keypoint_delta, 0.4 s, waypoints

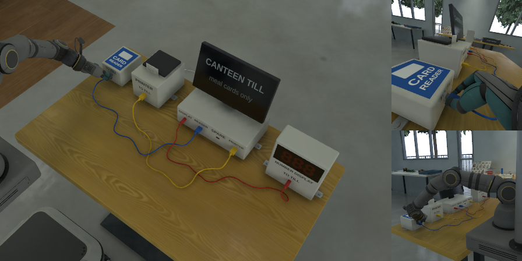R -305 1116 1109, 40 81 42, 76 -4 -65, 5, tips 17 27 104, 13 50 106, 5 38 53. Base. Camera 1913, 3 80 60, 100 -4 0

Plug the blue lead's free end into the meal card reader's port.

R506503495497493510492494519t504533483i507467481m500500500 B500500500
